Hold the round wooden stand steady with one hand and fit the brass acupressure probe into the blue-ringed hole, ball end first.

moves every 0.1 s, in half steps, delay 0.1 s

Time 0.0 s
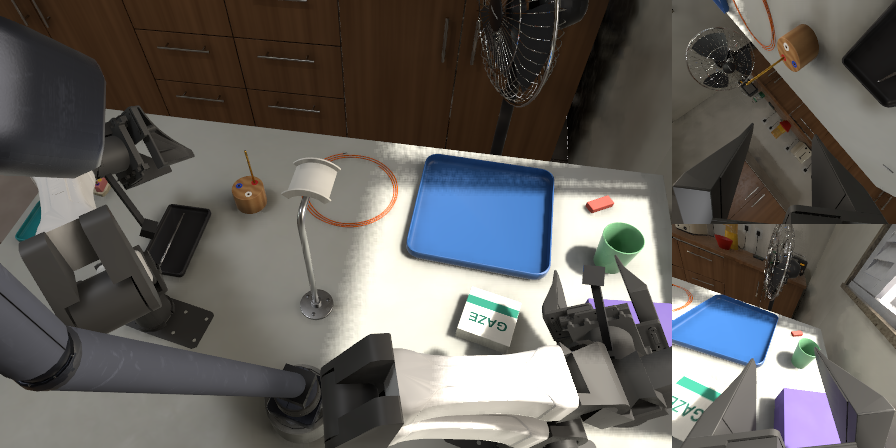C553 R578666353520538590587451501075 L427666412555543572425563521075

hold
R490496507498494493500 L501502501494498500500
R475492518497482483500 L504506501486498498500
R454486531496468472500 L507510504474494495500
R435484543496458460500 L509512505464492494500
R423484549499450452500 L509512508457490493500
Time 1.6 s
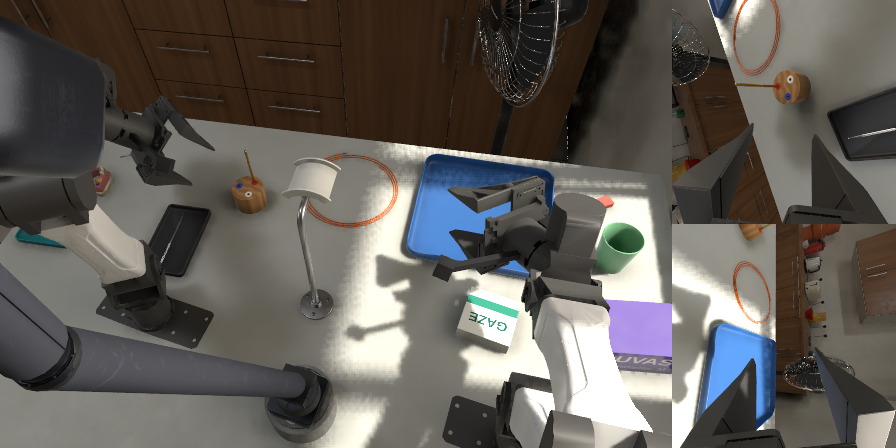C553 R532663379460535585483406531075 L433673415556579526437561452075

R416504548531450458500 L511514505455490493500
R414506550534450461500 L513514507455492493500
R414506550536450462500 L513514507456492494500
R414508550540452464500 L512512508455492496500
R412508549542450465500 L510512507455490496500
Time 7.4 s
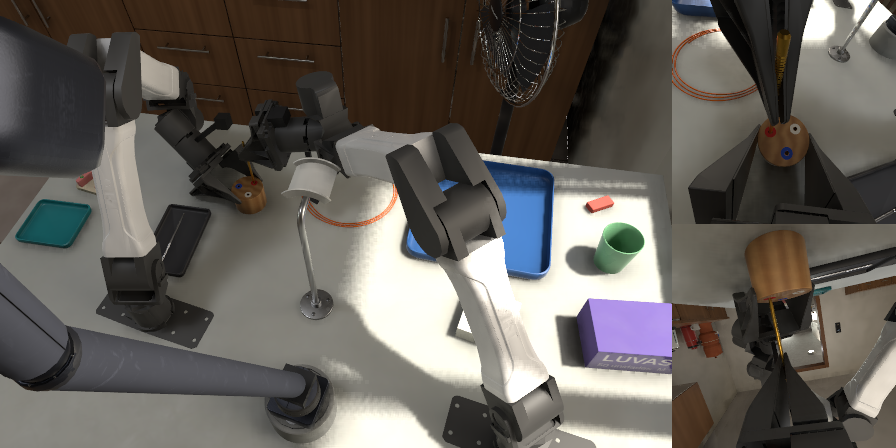C553 R448669421405523523477502403003 L451688413563563455443499418059

R493474496500494500500
R486484495500484500500
R476490491500472500500
R469500487500462500500
R473510488500464500500
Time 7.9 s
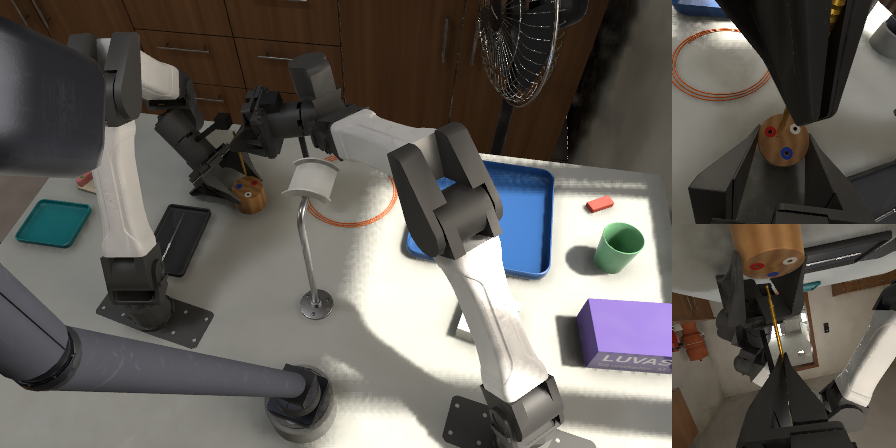C553 R445665420403523511489502401003 L451688413563563455443499418059

R477512489500468500500
R487510493500480500500
hold
hold
hold
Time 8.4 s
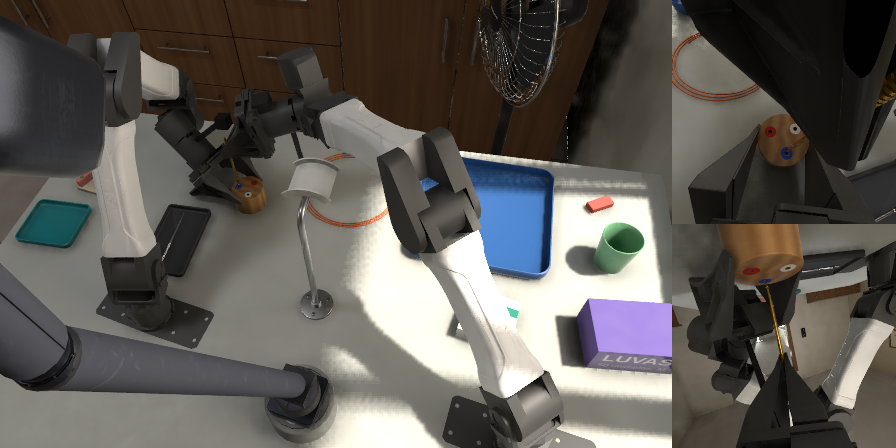C553 R441666418403523494507502400003 L451688413563563455443499418059

R497500500501496501500
R497502497501494501500
R497506497
R499510499
R499514499
R500516500
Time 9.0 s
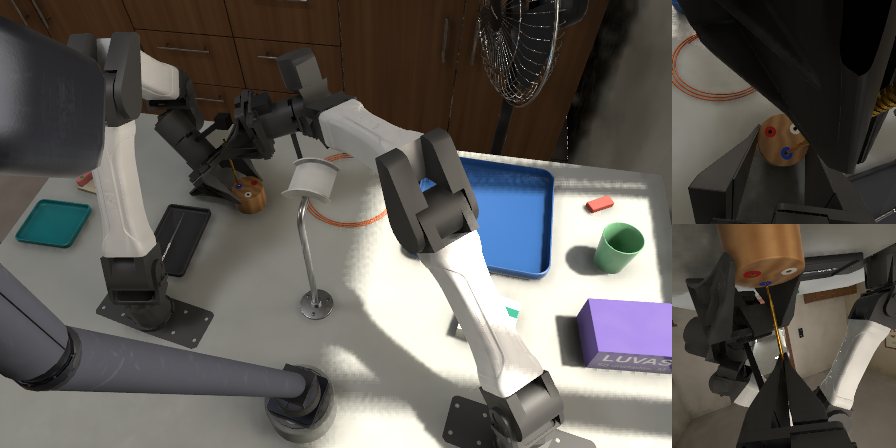C553 R441667418403523492509502400003 L451688413563563455443499418059

R500522500
R499520499
R500514500
hold
hold
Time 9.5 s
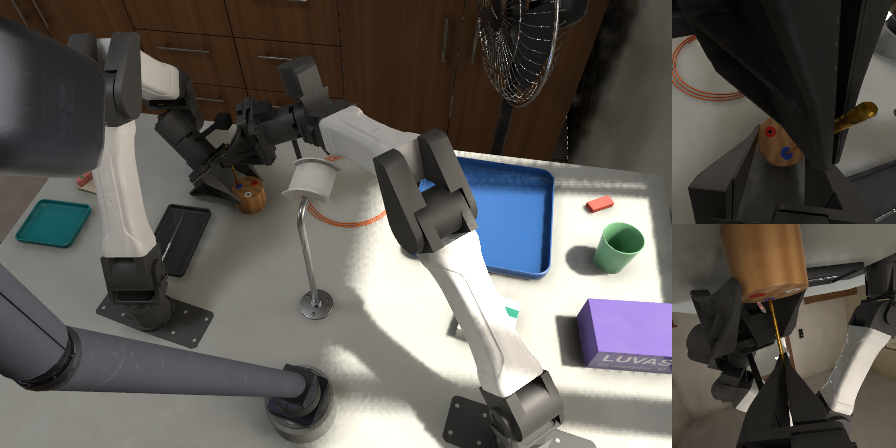C553 R441671418403523492509502400003 L451688413563563455443499418059

hold
R499512499499496499500
R497522497500492497500
R497530497500490494500
R499530499500490497500
R500524500
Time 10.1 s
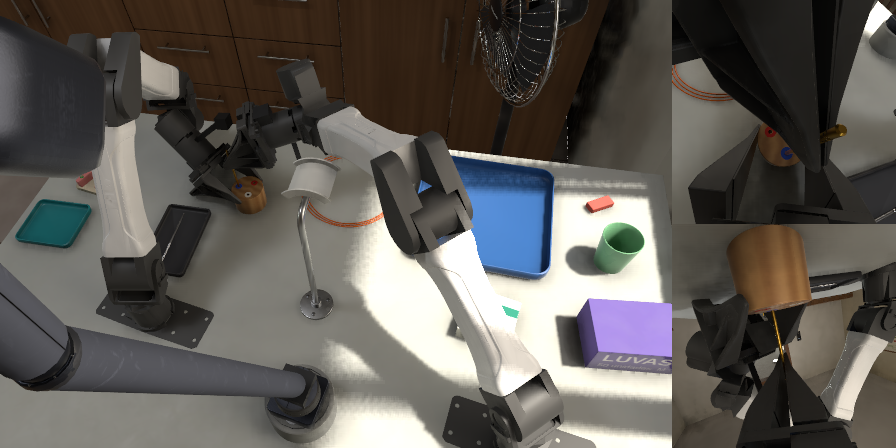C553 R440675418404525488513502401003 L451688413563563455443499418059

R500514500
R501512501499506501500
R504512501499512501500
R506516503497512500500
R506520500
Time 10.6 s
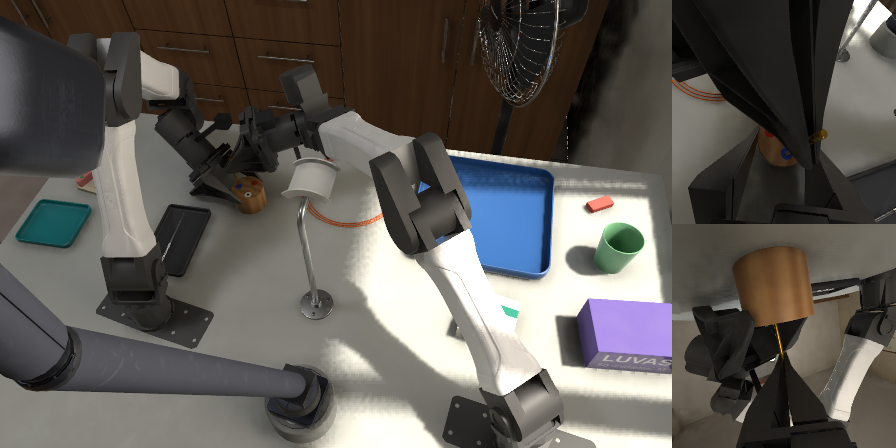C553 R440675418403522488513504401003 L451688413563563455443499418059

hold
hold
R504514501497504494520
hold
hold
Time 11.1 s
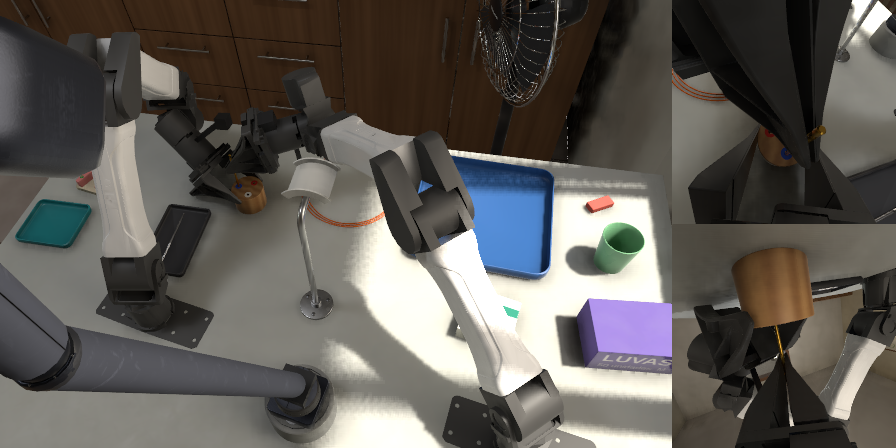C553 R441677418403522490511503401014 L451688413563563455443499418059

hold
R510502501499502499509 L500502500499500499516
R526494502
R545480504499502499518 L501502499500500500500
R567464508
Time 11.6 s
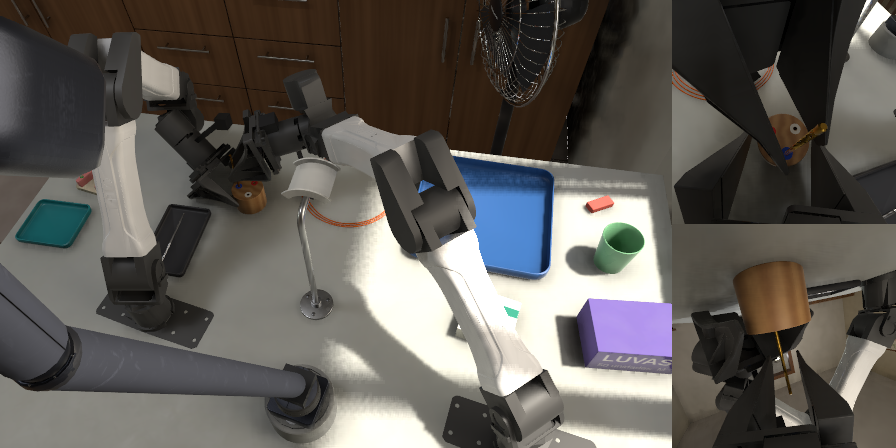C553 R443677418403523491510502401032 L451688413564562455443499418075

R579458509500500500518 L496494504500496500500
R585454506 L488484513500490500500
R575460505500500500507 L477472522500480500500
R560468504 L465460531500472500500
R538482503500500500500 L458450535500466500500
